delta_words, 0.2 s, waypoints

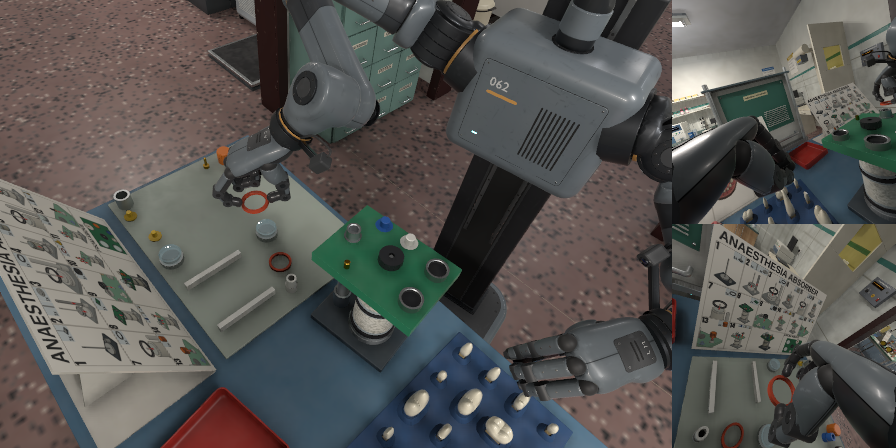R -94 526 470, 1 100 0, -100 1 -4, 23, tips 16 19 108, 26 73 109, 6 45 64, -13 42 57. L 260 488 202, -55 82 15, 77 44 46, 0, tips 16 -38 123, 24 -49 124, 6 -50 124, -13 -51 121. Base. Camera 723, 6 77 63, 100 -7 0

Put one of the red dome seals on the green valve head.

R right 37 up 19 near 34 cw 2 close 15t501507499i499494498m500500500r500500501 L right 0 tipaway 0t500497499i500497500m500500499r499499500 B500500500
